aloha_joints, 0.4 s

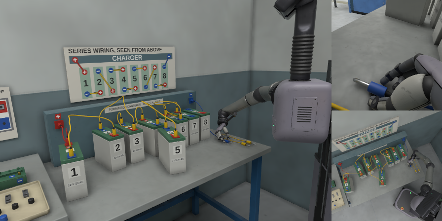R joints 55 79 90 57 -29 -88 -75, 320 -408 12, -49 44 -75, 67 75 0, 14, tips 13 20 105, 13 57 106, 5 36 62, -8 34 55. Torso joints 702. Base. Camera 244 927 503, 31 -92 -22, -95 -31 -4
[0.952, 1.381, 1.573, 1.002, -0.506, -1.539, -1.306, 0.18, 0.013, 0.020, 0.105, 0.013, 0.057, 0.106, 0.005, 0.036, 0.062, -0.008, 0.034, 0.055, 0.702, 0.000, 0.000, 0.000]

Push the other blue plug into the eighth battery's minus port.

[0.951, 1.380, 1.573, 1.001, -0.505, -1.538, -1.308, 0.03, 0.012, 0.028, 0.105, 0.013, 0.048, 0.106, 0.005, 0.036, 0.062, -0.008, 0.034, 0.055, 0.702, 0.000, 0.000, 0.000]
